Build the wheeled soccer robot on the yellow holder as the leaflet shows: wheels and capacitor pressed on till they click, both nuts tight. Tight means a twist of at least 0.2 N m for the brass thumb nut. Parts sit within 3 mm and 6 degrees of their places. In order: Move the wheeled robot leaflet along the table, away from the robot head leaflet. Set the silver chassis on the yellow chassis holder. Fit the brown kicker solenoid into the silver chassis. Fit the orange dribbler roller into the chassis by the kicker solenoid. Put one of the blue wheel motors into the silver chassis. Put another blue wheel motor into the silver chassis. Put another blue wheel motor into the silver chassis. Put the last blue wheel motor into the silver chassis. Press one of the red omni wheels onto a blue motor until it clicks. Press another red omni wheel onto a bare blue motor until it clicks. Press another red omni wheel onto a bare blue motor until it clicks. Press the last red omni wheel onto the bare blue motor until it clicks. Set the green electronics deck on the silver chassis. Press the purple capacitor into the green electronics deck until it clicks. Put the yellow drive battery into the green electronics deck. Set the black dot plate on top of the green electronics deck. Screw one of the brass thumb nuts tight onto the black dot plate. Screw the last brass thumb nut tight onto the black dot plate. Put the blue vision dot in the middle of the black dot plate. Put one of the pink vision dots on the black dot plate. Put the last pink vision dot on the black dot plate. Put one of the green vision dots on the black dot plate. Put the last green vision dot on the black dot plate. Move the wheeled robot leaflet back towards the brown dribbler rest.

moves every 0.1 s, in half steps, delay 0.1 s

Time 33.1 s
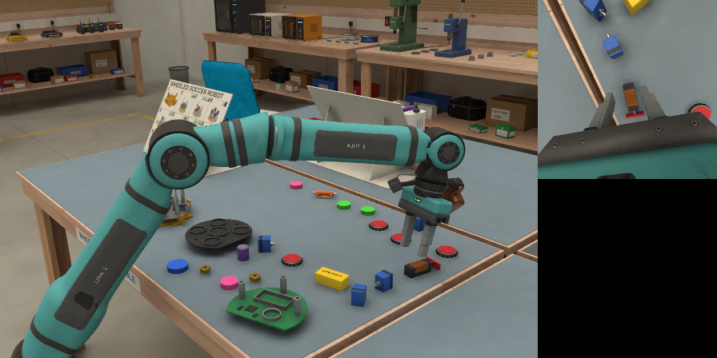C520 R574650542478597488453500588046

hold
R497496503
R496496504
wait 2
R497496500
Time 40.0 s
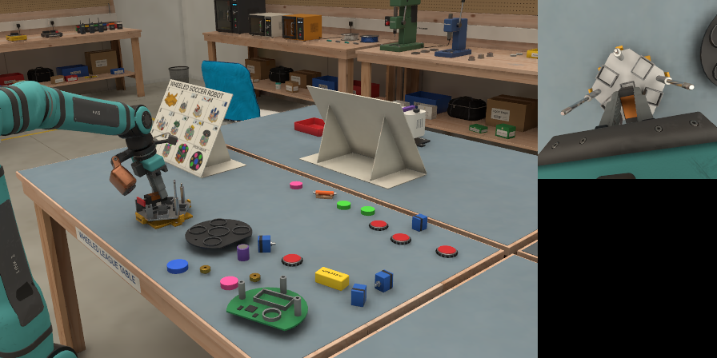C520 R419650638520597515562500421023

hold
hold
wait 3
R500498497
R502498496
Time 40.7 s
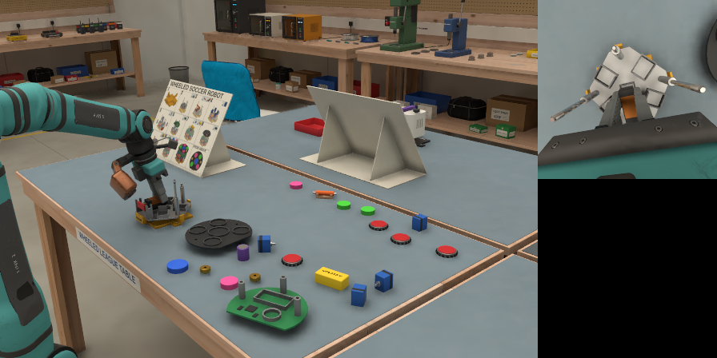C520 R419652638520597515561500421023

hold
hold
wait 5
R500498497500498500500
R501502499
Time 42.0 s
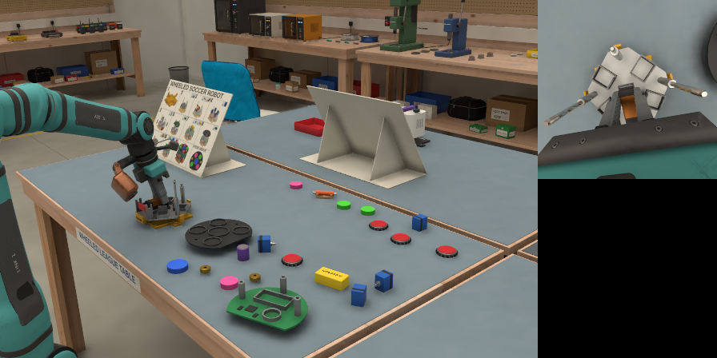C520 R420653638520597516562500422023

R499512499
R500512497
hold
hold
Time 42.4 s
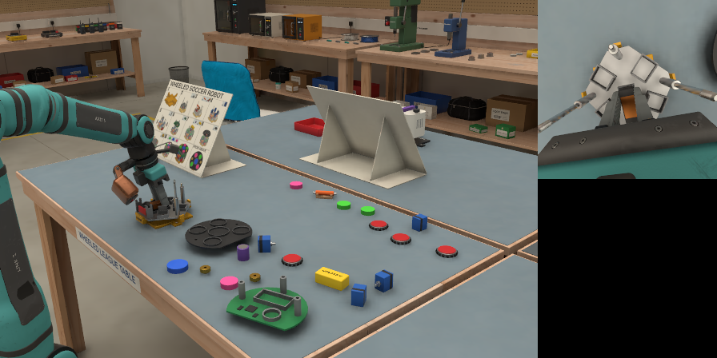C520 R420655638520597516562500422023

R499496499
hold
hold
hold
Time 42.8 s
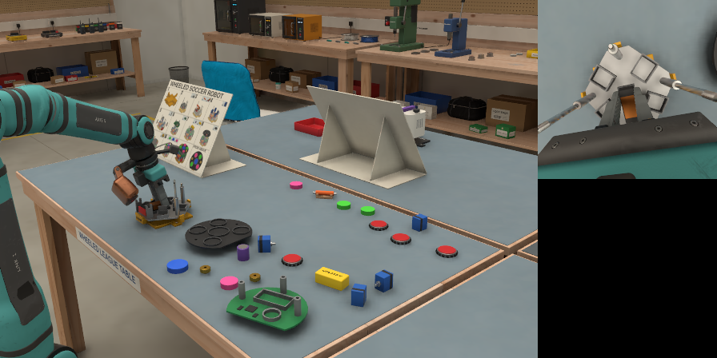C520 R420656638520597516562500422023

hold
hold
R500498497503500500510
R500498497503500500508
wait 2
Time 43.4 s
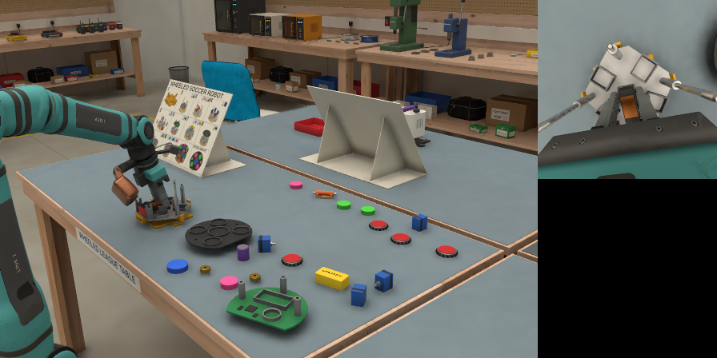C520 R420656638520597517562500422031

R499488499
R499462499
R508430500500502500500
R534400507500510503500
R569398516500518506500
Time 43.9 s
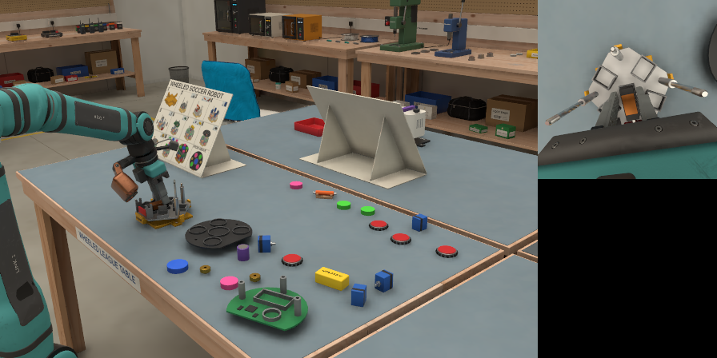C520 R420651638520597517562501422031

R611426526501526510500
R643464535499530511500
R662494539499534511500
R669508541499534511500
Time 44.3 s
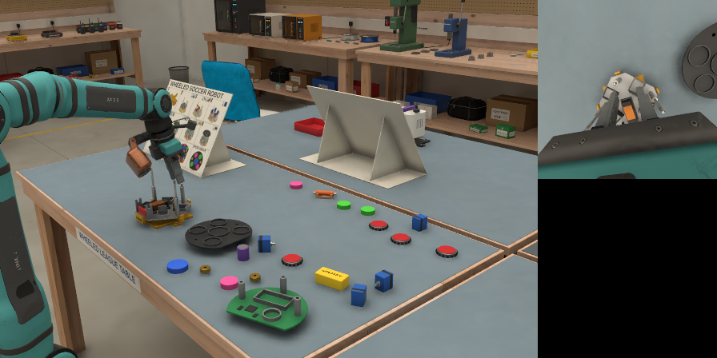C520 R434638641517597514552503415031

R669512541499536511500
R671512539499538511503
R671512539498540510500
R671512539498540510500
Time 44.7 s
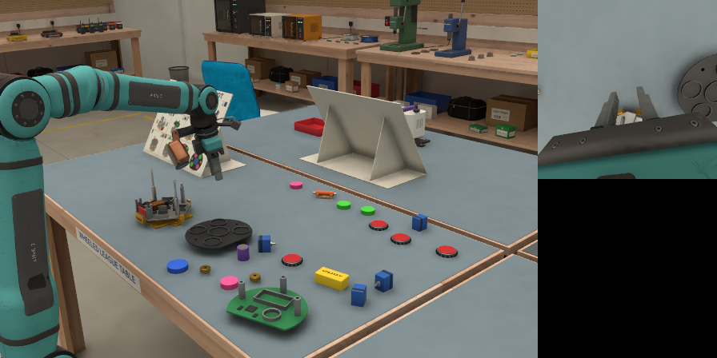C520 R462640648512599511534506406034

R668512539497540511500
R668512539497540511500
R669512541497538508500
R669512541497538508500
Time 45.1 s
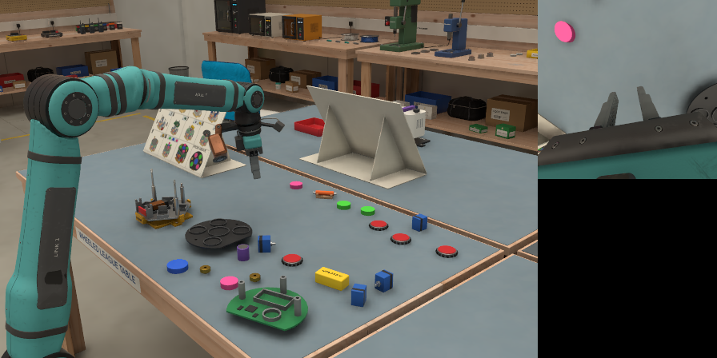C520 R490642654507599507511506401034

R669512541495536507500
R665514539495534507500
R655522537495532507500
R634530532497528506500
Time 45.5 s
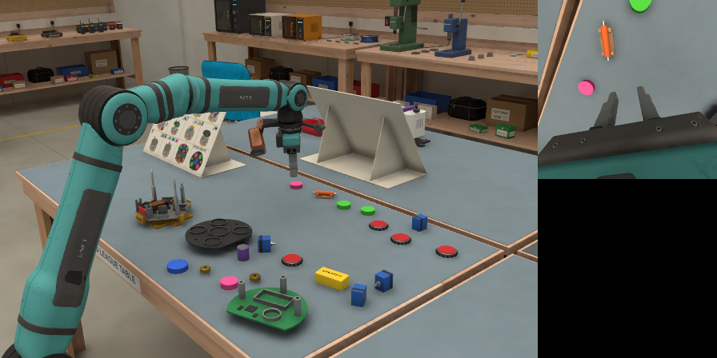C520 R517644661503600503491503400034

R597540523497520503500
R557540513499514501500
R525526507
R508510500
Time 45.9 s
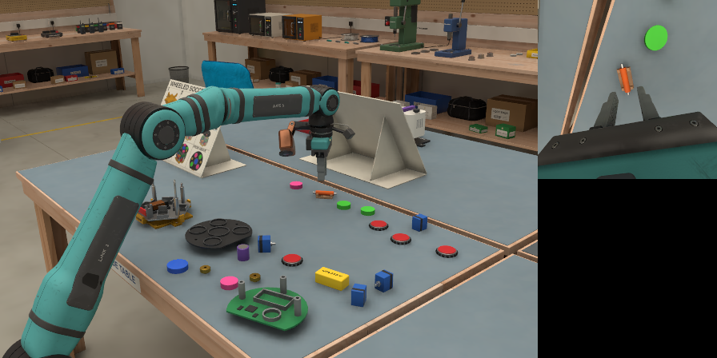C520 R536650665500600501477501403034

hold
hold
hold
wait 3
R499514499
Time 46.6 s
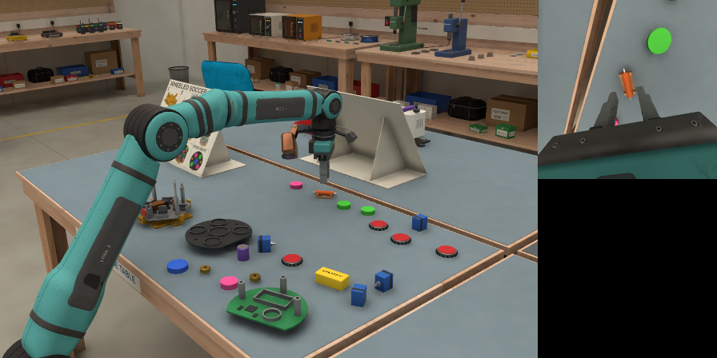C520 R537652665500600501476501403034

R499532499
R500548497
R499552496499500501500
R499544496
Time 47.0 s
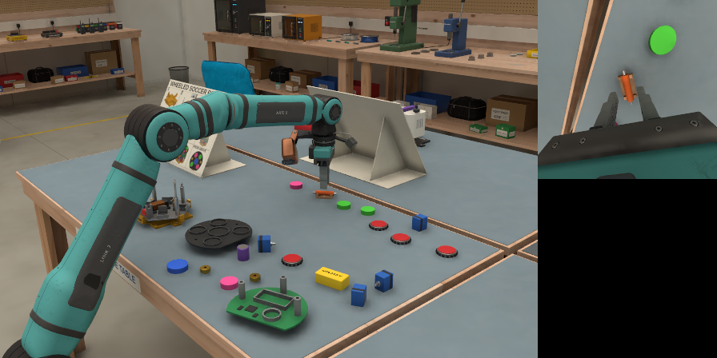C520 R537657665500600501476501403034

R497532497
R499518499
hold
hold
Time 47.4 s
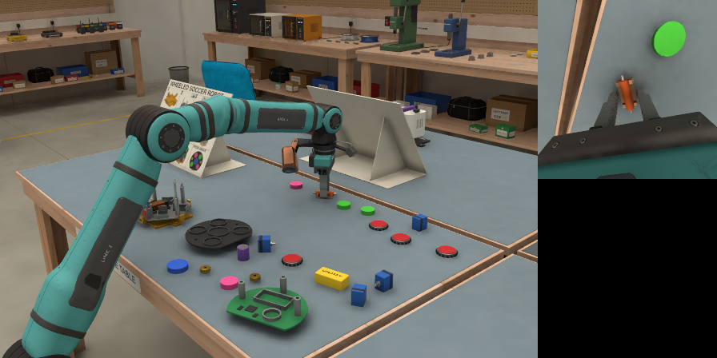C520 R537663665500600500476500403034

R499498499500500500466
hold
hold
hold
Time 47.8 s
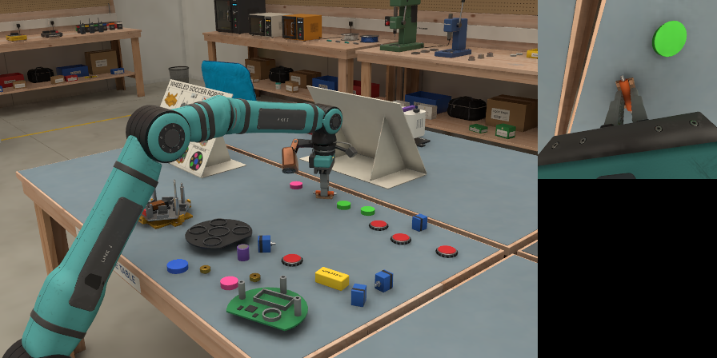C520 R537663665500600500476500403013

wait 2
R492476497
R476456492
R436444483
R394448472501502499500
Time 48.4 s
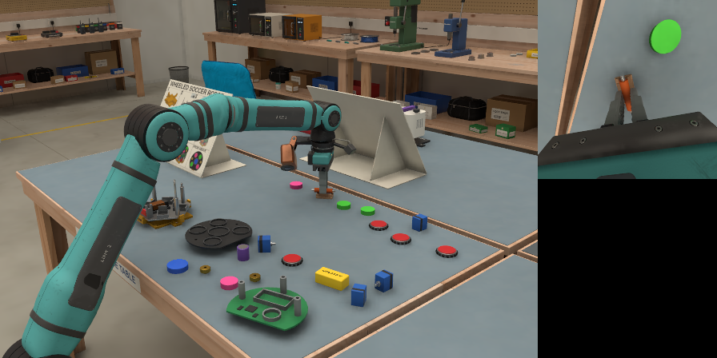C520 R535659665500600500476500403012

R360456465500506500500
R346458462500512500500
R343460461500518500500
R342462463500522500500
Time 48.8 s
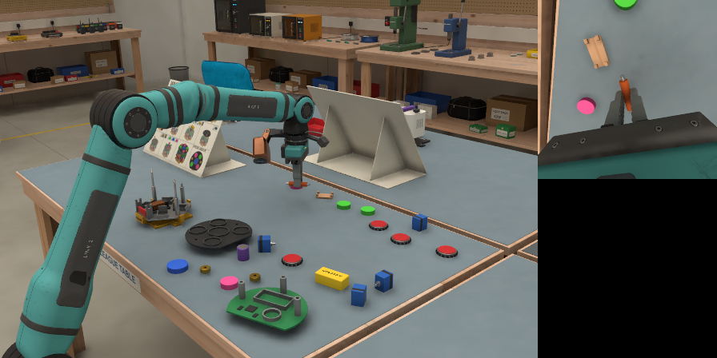C520 R514652660501600500472500404012

R340460464500524500500
R340460467500524503500
R342458468500526503500
R341456471500526503500
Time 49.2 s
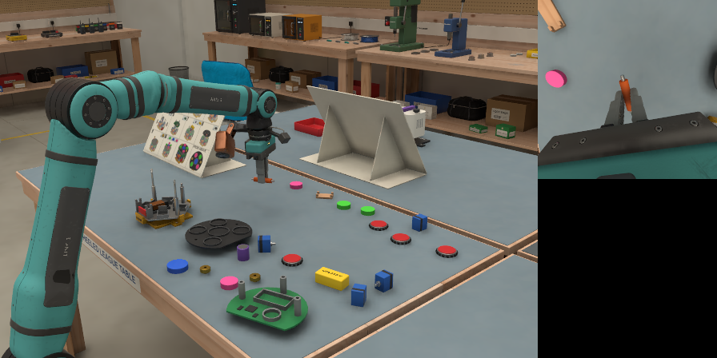C520 R488646655501600500459501409012

R341454474501528501500
R341454474501528501500
R341460471501528501500
R340464467500528503500
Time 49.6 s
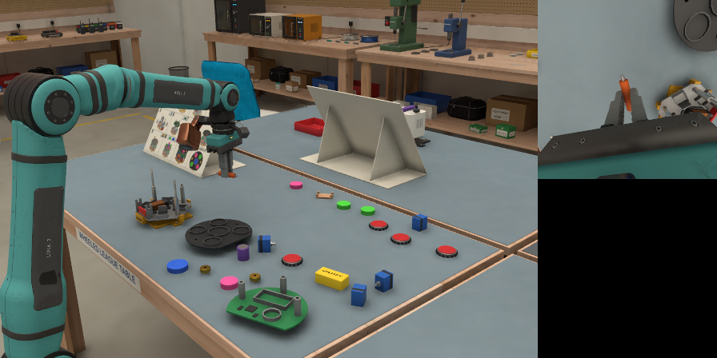C520 R462640651501600500446501416012

R341474458500528503500
R344482450500526503500
R349498438500526500500
R355514427500524500500
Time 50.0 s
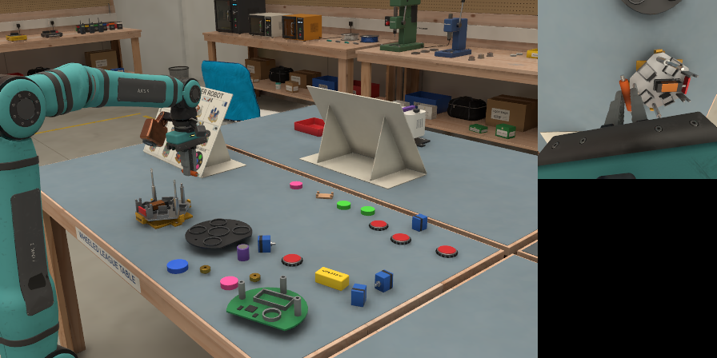C520 R436636645501600500433501425012

R365528420501524501500
R379536418500522503500
R404540430500518503500
R432540449500512503500
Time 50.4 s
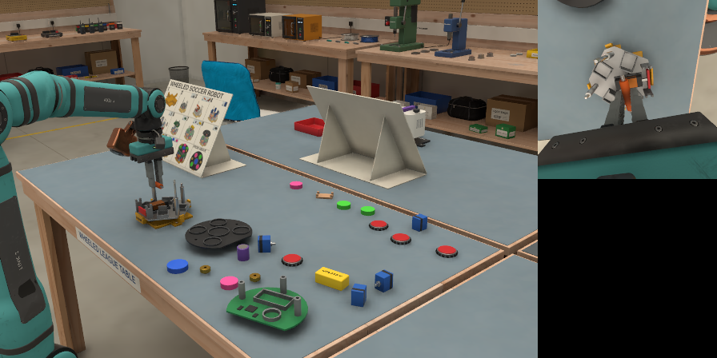C520 R414641633501600500424501435012

R463536471
R482530486
R495518494500502500500
hold
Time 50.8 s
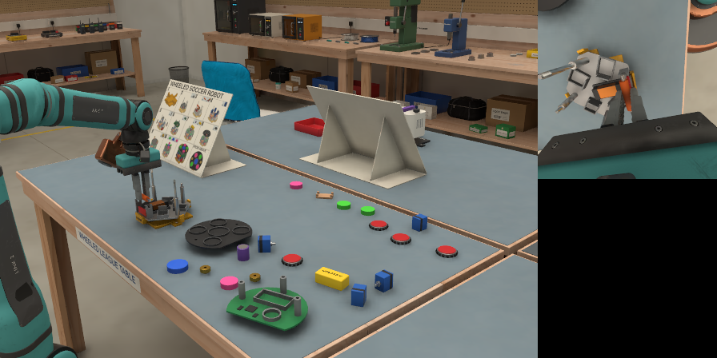C520 R408647628500600500422500438012

hold
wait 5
R499502499500498500500
R499504499
R499510496
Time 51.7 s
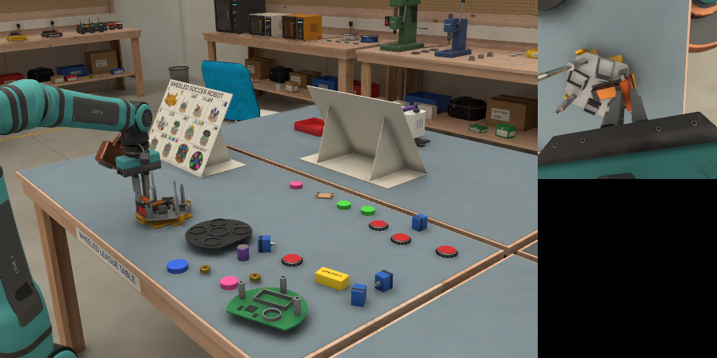C520 R408648628500600500421500438012

R499510496
R500512497
R499512499
R499514499
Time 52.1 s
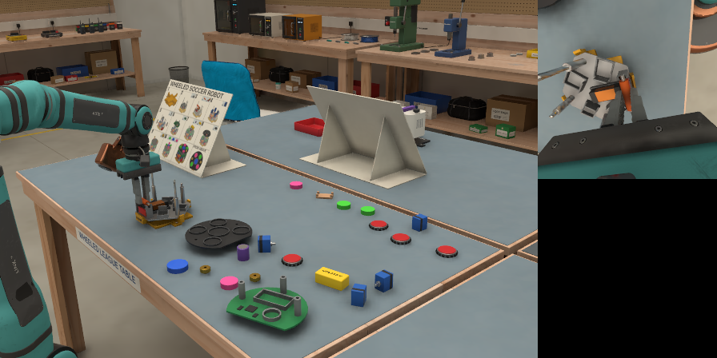C520 R408650628500600500422500438012

R499514499
hold
hold
R499498499
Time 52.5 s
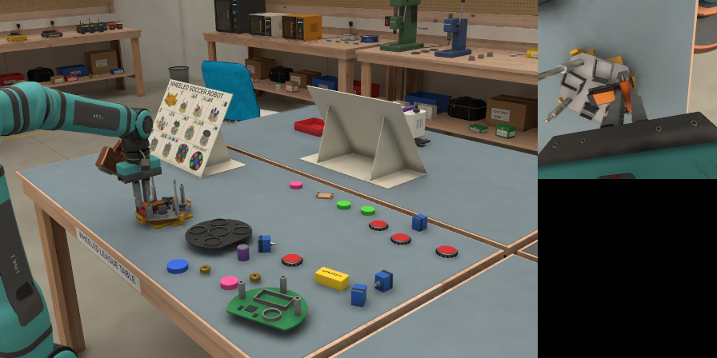C520 R408652628500600500422500438012

hold
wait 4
R499498499500500500510
hold
hold
